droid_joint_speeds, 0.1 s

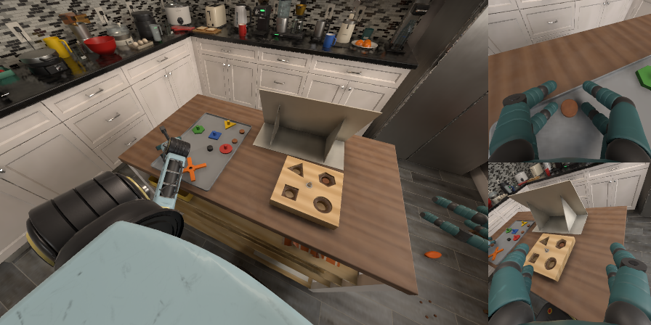R joints -15 60 26 133 -91 55 -87, 463 -239 1113, 64 60 -47, 53 -80 -29, 112, tips 19 -66 131, 19 66 131, -19 66 131, -19 -66 131. L joints -10 10 36 109 -23 -67 136, 353 630 892, 22 78 -59, 96 -28 0, 36, tips 19 26 131, 19 -26 131, -19 -26 131, -19 26 131. Torso joints 739. Base. Head 35 51. Camera 114 44 1433, 51 36 -78, 57 -82 0

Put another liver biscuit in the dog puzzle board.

[0.00, 0.00, 0.00, 0.00, 0.00, 0.00, 0.00, 0.00, 0.000, 0.000, 0.000, 0.000, 0.000, 0.000, 0.000, 0.000, 0.000, 0.000, 0.000, 0.000, 0.00, 0.00, 0.00, 0.00, 0.00, 0.00, 0.00, 0.73, 0.000, -0.050, 0.000, 0.000, 0.046, 0.001, 0.000, 0.053, -0.001, 0.000, -0.053, 0.000, 0.000, 0.000, 0.000, 0.00, 0.00, 0.00]
